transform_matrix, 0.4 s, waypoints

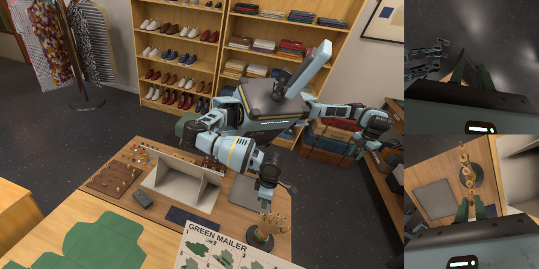R 533 -240 1033, 11 13 -99, 76 -65 0, 15. L 383 393 1056, 1 -1 -100, 99 11 1, 32. Base. Camera 891 -667 1703, -75 27 -60, 27 96 10
right matrix: 0.643 0.758 0.109 0.533 0.747 -0.652 0.133 -0.240 0.171 -0.004 -0.985 1.033; gripper: 0.015
left matrix: -0.106 0.994 0.008 0.383 0.994 0.106 -0.005 0.393 -0.006 0.008 -1.000 1.056; gripper: 0.032
base: 0.000 0.000 0.000

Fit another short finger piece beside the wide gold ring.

right matrix: 0.632 0.767 0.112 0.534 0.755 -0.642 0.135 -0.240 0.176 -0.001 -0.984 1.028; gripper: 0.000
left matrix: -0.106 0.994 0.009 0.383 0.994 0.106 -0.005 0.393 -0.006 0.008 -1.000 1.056
